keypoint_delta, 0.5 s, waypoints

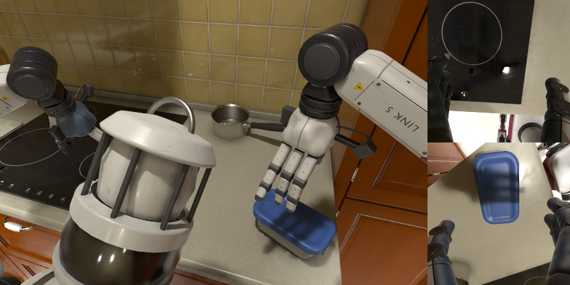R 161 351 354, 0 100 1, -69 1 -72, 125, tips 0 -72 145, 23 71 146, 0 70 146, -23 101 130. L -303 395 505, 9 95 29, 96 0 -29, 126, tips 0 76 145, 23 -74 147, 0 -74 147, -23 -74 147. Camera 1436, -1 60 80, 100 2 0

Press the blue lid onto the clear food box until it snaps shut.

done
